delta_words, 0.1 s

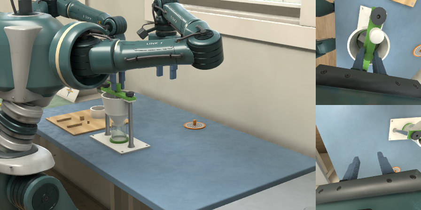R 23 366 1577, 0 100 0, -72 0 70, 46. L -142 451 1754, 1 100 0, 81 -1 59, 21. Base. Camera 658, 0 28 96, 100 1 0

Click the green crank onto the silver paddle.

R right 1 away 1 tipaway 0 L left 1 down 1 tipaway 0 close 21 B500500500
